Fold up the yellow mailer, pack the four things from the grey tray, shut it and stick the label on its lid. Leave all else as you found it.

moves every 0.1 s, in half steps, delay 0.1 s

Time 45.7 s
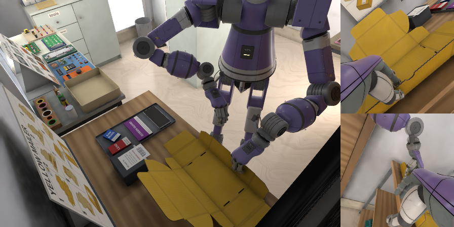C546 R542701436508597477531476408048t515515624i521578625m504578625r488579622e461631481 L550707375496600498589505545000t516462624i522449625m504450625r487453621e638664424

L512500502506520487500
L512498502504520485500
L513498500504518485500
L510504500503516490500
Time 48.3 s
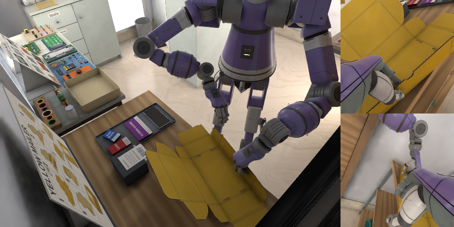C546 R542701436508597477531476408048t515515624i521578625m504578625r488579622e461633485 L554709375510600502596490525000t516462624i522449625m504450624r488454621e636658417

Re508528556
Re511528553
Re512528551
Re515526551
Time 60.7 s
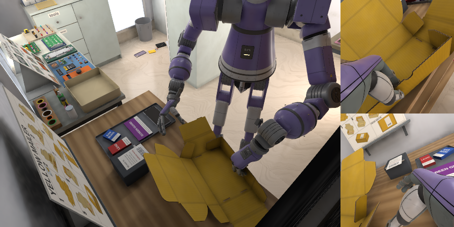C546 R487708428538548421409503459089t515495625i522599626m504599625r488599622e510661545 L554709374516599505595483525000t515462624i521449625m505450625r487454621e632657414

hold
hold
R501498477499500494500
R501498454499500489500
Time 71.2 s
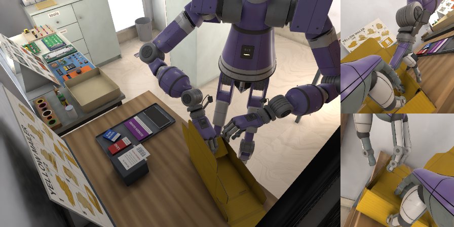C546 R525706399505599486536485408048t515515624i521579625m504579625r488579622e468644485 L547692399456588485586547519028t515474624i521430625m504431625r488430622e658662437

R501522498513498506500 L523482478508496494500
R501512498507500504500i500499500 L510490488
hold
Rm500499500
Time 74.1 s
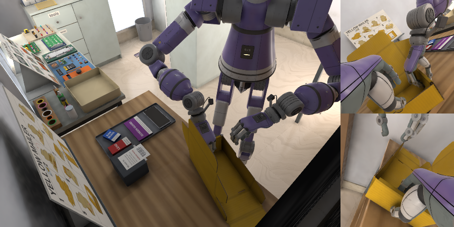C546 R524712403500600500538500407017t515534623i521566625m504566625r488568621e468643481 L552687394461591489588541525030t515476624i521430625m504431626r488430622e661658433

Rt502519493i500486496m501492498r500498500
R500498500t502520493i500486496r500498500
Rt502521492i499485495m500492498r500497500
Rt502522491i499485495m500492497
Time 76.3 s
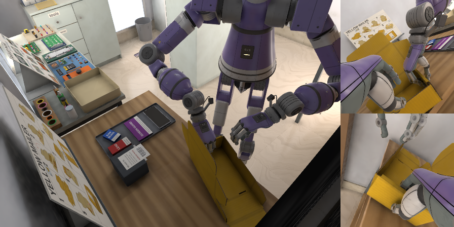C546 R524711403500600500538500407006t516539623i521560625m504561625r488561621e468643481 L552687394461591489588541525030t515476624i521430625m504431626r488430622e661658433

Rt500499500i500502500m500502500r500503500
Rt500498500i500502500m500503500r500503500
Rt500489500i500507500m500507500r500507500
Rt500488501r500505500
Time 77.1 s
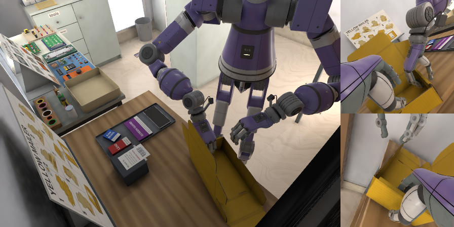C546 R524711403500600500538500407028t515526624i522569625m504569625r488569621e468643481 L552687394461591489588541525030t515476624i521430625m504431626r488430622e661658433

R498446499494502498500i499500501r500501501
R497436497493502496500m500500501e479472506
R496446505488500495500t500499500
R500468518481500492500
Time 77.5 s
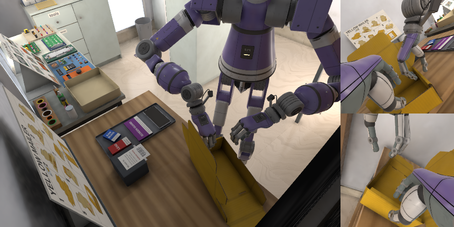C546 R523699402502600494537494407029t515525624i521569626m504569625r488570622e465639482 L552687394461591489588541525030t515476624i521430625m504431626r488430622e661658433

R503490528478500489500
R505508532479500491500
R504518524484500494500
R504524511
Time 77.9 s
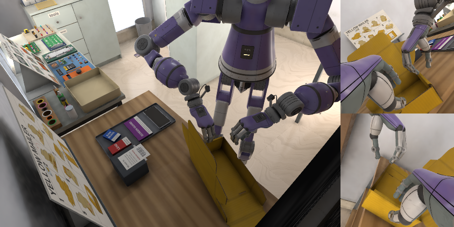C546 R524698407508598480536478409030t515524624i521569626m504569626r488570622e463639493 L552687394461591489588541525030t515476624i521430625m504431626r488430622e661658433

R502526501
R500524500
R499524502
Rm500502502
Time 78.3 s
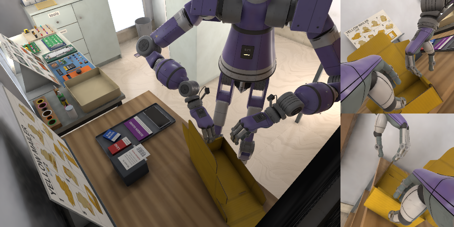C546 R524700407509597476536474410029t515524624i521569626m504568624r488570622e464641496 L552687394461591489588541525030t515476624i521430625m504431626r488430622e661658433

R499522504
Ri501501499m500503503
hold
Rm500503504
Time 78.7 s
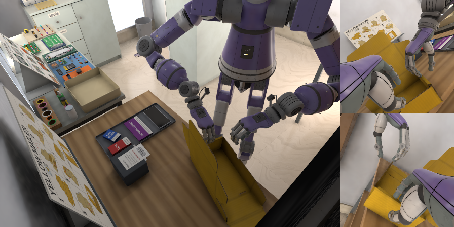C546 R524701407509596475536474411030t515524624i521569625m504569623r488570622e464642496 L552687394461591489588541525030t515476624i521430625m504431626r488430622e661658433

Rm500503504
hold
Ri500499501m500503505
hold
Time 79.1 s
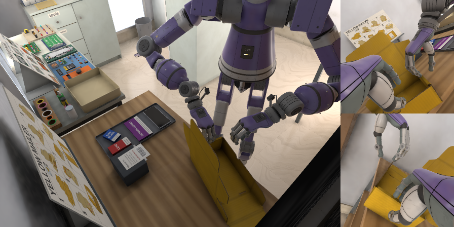C546 R524701407509596475536473411030t515524624i522570625m504569624r488570622e464642496 L552687394461591489588541525030t515476624i521430625m504431626r488430622e661658433

Rm500504505 L501500496500498500500
L508498484500494497500e497506510
L522494464499488494500e494512516
L543492442502480491500e495514522
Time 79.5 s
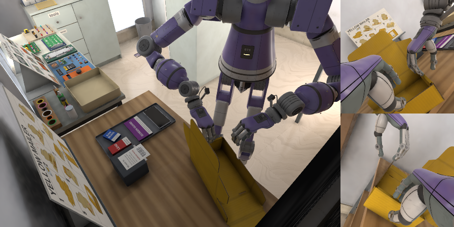C546 R524700407509596475536473411029t515524624i521569626m504568625r488570622e464642496 L554687392462592488587540528030t515476624i521430625m504431626r488430622e660659433

Rm500505504 L562494431505472488500e494518526
L577496429506468487500e494518529
L585500435507466485500e493520531
L582502448507470488500e494516529
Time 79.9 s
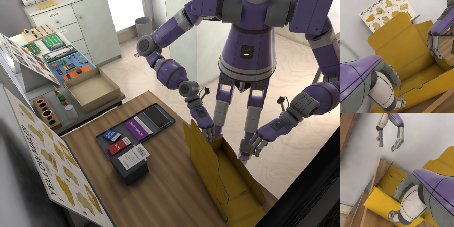C546 R524700407509596475536473411029t515524624i521569626m504569625r488570622e464642496 L568686378473595484583531547030t515476624i521430625m504431626r488430622e659662439

Rm500506503 L565504465508478491500e497512523
L542504480505486494500e497506513
hold
hold
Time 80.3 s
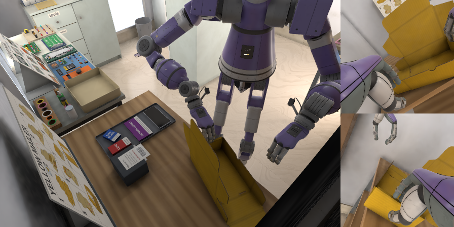C546 R524700407509596475536473411030t515524624i521569626m504569625r488570622e464642497 L580687372480597486577524559030t515476624i521430625m504431626r488430622e658664443

hold
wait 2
Rm501506504 L498500496
hold
hold
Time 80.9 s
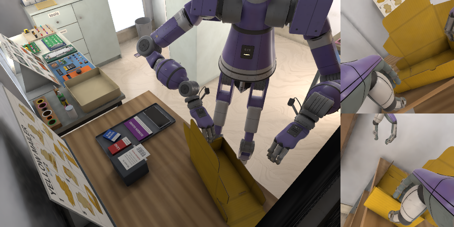C546 R524701407509596475536473411030t515524624i521569626m504569625r488570622e464642497 L580686372481597485577524559030t515476624i521430625m504431626r488430622e658665443

Rm500506504
hold
Ri500498499m500504503r500498500 Lt500502500i500498500m500498499r500498500
R499506502t500501500m500501501r500497500 Lt500507500i500493500m500492499r500493500
R499484502t501509499i499494499m500498500 Lt500509500i500492500m500491500r500491500
R504462495506508499500t501512498i499493499m500496499
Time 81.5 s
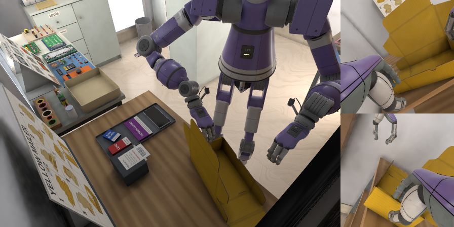C546 R524700408509597476536474410029t515524624i521567625m504570626r488569622e464641496 L580686372481597485577524559035t515478624i521428625m504428625r488428622e658665443

R510444490504520498500t501511498i499494499m500495499 L500500500
R523460485508536496500t499496501i500503501m500499500
R531484479511552496500e544558459
R533500475511560496500e564570447
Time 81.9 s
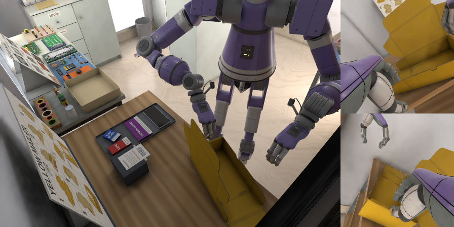C546 R526692406507597479522478405014t516535623i520562624m504566625r488567622e465643494 L580686371481597485577524559048t515485624i521422625m504422625r488421622e658665443

R532502474510562498500e577570441
R533502475511562499500
R534506474513562497500
R534504474511562496500
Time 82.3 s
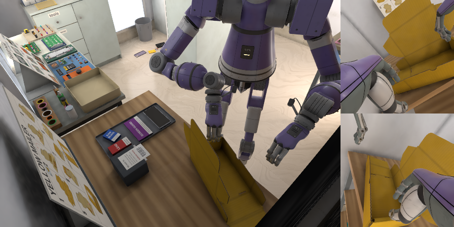C546 R533691401502599485478486404024t515527624i521566625m504567625r488567622e481657482 L580686371481597485577524559048t515485624i521422625m504422625r488421622e658665443

R534504474511562496500
R533504475511560499500e600520435
R532504474511560499500e595508438
R529510474510558498500
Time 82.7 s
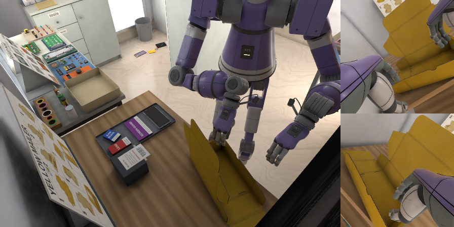C546 R540692396500600493437494423024t515527624i521566625m504567625r488567622e502665468 L580686371481597485577524559048t515485624i521422625m504422625r488421622e658665443

R528524476510552498500
R520540485506534499500
R509556495502516501500
R500562500
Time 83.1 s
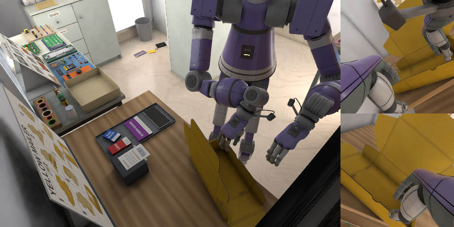C546 R545697391500600500413500450024t515527624i521566625m504567625r488567622e519666460 L580686371481597485577524559048t515485624i521422625m504422625r488421622e658664443

R497554500499500502500
R500536500
hold
R500502500
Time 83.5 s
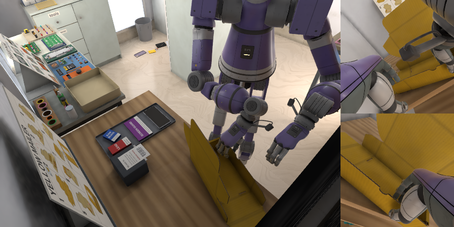C546 R545708391499600499412498452024t515527624i521566625m504567625r488567622e521668463 L580686371481597485577524559048t515485624i521422625m504422625r488421622e658664443

hold
hold
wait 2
L502500501
hold
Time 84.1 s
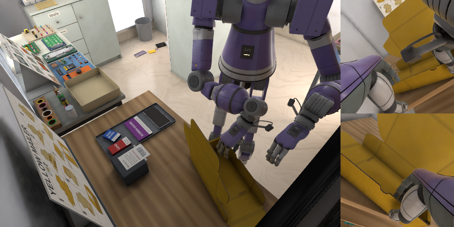C546 R545708391499600499412498452024t515527624i521566625m504567625r488567622e521668463 L580686371481597485577524559048t515485624i521422625m504422625r488421622e658664443

hold
Rt500501500i500499500m500499500r500498500
Rt500505500i500495500m500495500r500494500
hold
Rt500504500i500494500m500495500r500494500
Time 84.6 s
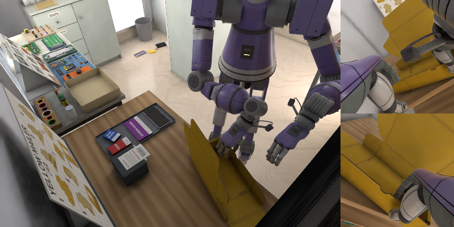C546 R545708391499600499412498452021t515529624i521565626m504565625r488565622e521668463 L580686372481597485577524559048t515485624i521422625m504422625r488421622e658664443

Rt500504500i500494500m500495500r500494500
Rt500504500i500494500m500495500r500494500
Rt500504500i500494500m500495500r500494499
Rt500504500i500494500m500495500r500494499
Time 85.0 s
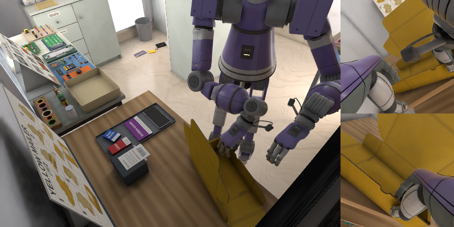C546 R545708391499600499412498452009t515534624i521557626m504559625r487557622e521668463 L580686372481597485577524559048t515485624i521422625m504422625r488421622e658664443

Rt500504500i500495500m500495500
Rt500505500m500495500
Rt501508497i500494497m500499499r500496500
Rt502518492i499488494m500497497
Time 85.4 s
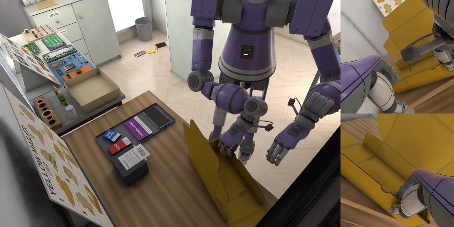C546 R545708391499600499412498452001t515537625i521553626m504552625r487551621e521668463 L580686372481597485577524559048t515485624i521422625m504422625r488421622e658664443

Rt503528486i499483491m500495496
R499496502i498482492r501496498 L499500502
R496490505500498500500t503526488r501495498 L498502506500502500500
R484490516500492500500e470502511 L493502521500510500500
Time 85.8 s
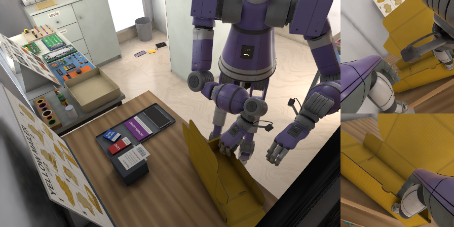C546 R545708391499600499412498452000t515540623i518552625m504552624r487549622e521668463 L580686372481597485577524559048t515485624i521422625m504422625r488421622e658664443

R470494527500484500500r501496498e447504526 L488502537500518500500
R455498538501476498500r501496498 L483504549500524500500
R449500546501472498500 L480504556500528500500
R446502546501472498500 L479504560500530500500
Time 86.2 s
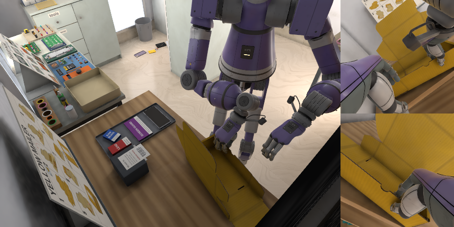C546 R539706396499600499418499442000t517539624i524552626m504551623r488549622e511669468 L578687379479597488583524550048t515485624i521422625m504422625r488421622e661663445

R446500546501470498500 L479504560500530500500
R446500546501470498500e418480559 L479504560500530500500
R445500545500472500500e419472558 L480504559501530498500
R443502547502470501500i496482491e421464562 L479504560501532498500
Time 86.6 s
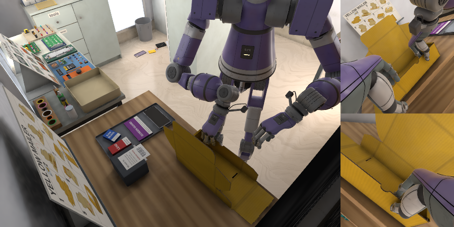C546 R528706406500600500433500426000t517539624i524552626m504551623r488549622e494667481 L573688392477597492592524530048t515485624i521422625m504422625r488421622e664661445

R446500546503470500500e427458564 L479504560502530501500
R446500546501472498500e429450564 L479504560502530501500
R445500545501472498500 L479504560500532500500
R445500545501472498500 L477502559500532500500
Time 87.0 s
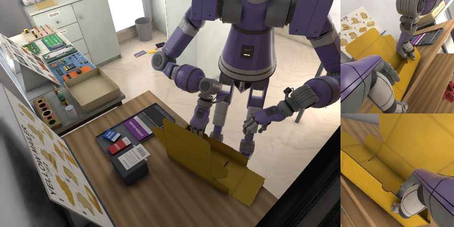C546 R516706417500600500451500413000t516539623i519552626m504551623r488548621e478658495 L569689405476597498597524509048t515485624i521422625m504422625r488421622e665660444

R443500547501470498500 L477502559500530500500
R446500546501472498500 L480504559502528501500
R450500542501474498500 L481504554502528501500
R463504532500480500500 L484502541501522498500
